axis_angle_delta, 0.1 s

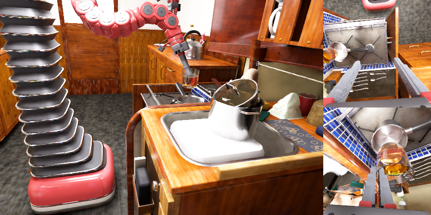R 616 -373 927, 37 -29 -88, 61 79 -1, 5. L 610 -72 1101, 0 0 -100, 0 100 0, 80. Camera 249 -1230 1131, 25 89 -39, 97 -25 5

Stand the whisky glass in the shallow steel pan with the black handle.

right position: 0.7 0.9 -2.4; rotation: 0.67 -0.51 0.54 0.4; gripper: 0.0
left position: -0.1 0.0 0.0; rotation: -0.70 -0.71 0.05 0.1
